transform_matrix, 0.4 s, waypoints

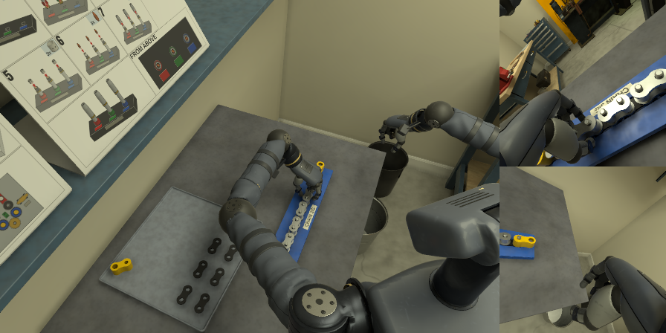R 628 -204 165, 0 0 -100, 94 33 0, 19, tips 15 24 124, 15 71 125, 7 44 74, -10 40 66, -22 39 60. L 567 67 41, -1 -6 -100, 55 83 -6, 17, tips 15 -25 124, 16 -69 125, 7 -45 71, -10 -41 64, -21 -39 58. Base. Camera -194 408 1056, 67 -13 -74, -18 -98 1
right matrix: -0.329 0.944 -0.001 0.628 0.944 0.329 0.001 -0.204 0.001 -0.001 -1.000 0.165; gripper: 0.019; thumb: 0.015 0.024 0.124; index: 0.015 0.071 0.125; middle: 0.007 0.044 0.074; ring: -0.010 0.040 0.066; little: -0.022 0.039 0.060
left matrix: -0.836 0.548 -0.007 0.567 0.547 0.835 -0.062 0.067 -0.028 -0.055 -0.998 0.041; gripper: 0.017; thumb: 0.015 -0.025 0.124; index: 0.016 -0.069 0.125; middle: 0.007 -0.045 0.071; ring: -0.010 -0.041 0.064; little: -0.021 -0.039 0.058
base: 0.000 0.000 0.000

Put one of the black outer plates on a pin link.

right matrix: -0.271 0.963 -0.004 0.602 0.963 0.271 0.000 -0.058 0.001 -0.004 -1.000 0.165; gripper: 0.018; thumb: 0.015 0.023 0.124; index: 0.014 0.070 0.125; middle: 0.007 0.044 0.073; ring: -0.010 0.041 0.066; little: -0.021 0.039 0.060
left matrix: -0.837 0.547 0.007 0.604 0.547 0.837 -0.001 0.138 -0.007 0.003 -1.000 0.164; gripper: 0.018; thumb: 0.015 -0.024 0.124; middle: 0.007 -0.044 0.073; ring: -0.010 -0.041 0.066; little: -0.021 -0.039 0.060
